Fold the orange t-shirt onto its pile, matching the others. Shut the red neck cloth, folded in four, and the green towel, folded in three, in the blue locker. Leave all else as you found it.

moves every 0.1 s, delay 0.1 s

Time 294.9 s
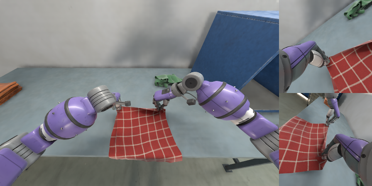C544 R529604327500600500403500525000t515539625i521550625m505549626r487547622e600569269 L473604326501600500510500400000t515454624i523452625m504450627r487453622e412579266 E500545

hold
hold
hold
hold
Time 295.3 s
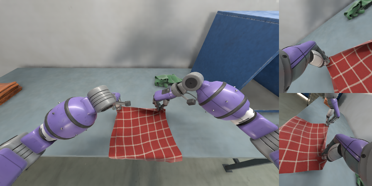C544 R529604327500600500403500525000t515539625i521550625m505549626r487547622e600569269 L473604326500600500510500400000t515454624i523452625m504450627r487453622e412579266 E500545

hold
hold
hold
hold
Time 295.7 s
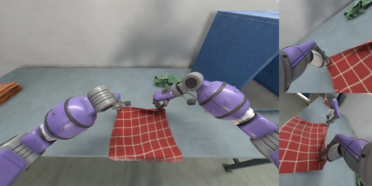C544 R529604327500600500403500525000t515539625i521550625m505549626r487547622e600569269 L473604326500600500510500400000t515454624i523452625m504450627r487453622e412579266 E500545

R500502505 L500502504500499500500
R500505510500499500500 L500505509500498500500
R500509516500498500500 L499509515500496500500
R500511520500497500500 L499510519500495500500
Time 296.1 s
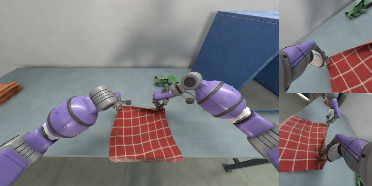C544 R529605329500600499403500524000t515539625i521550625m505549626r487547622e599569270 L473605329501600500512500401000t515454624i523452625m504450627r487453622e412579267 E500545

R501511523500497500500 L499511522500494501500
R501510523501497500500 L499511522500494501500
R501510523501497500500 L498510522501495500500
R500510523501497500500 L498510522501495500500
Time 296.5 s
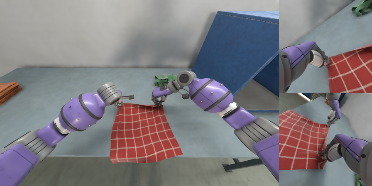C544 R529610339500600500402500520000t515539625i521550625m505549626r487547622e593570275 L472610338500600499520499402000t515454624i523452625m504450627r487453622e417580270 E500545

R500510522500497499500 L498510522500494500500
R501510523500497499500 L499510523500495500500
R501509523501497500500 L498509523501495500500
R501509523501497500500 L498509523501495501500e511496510
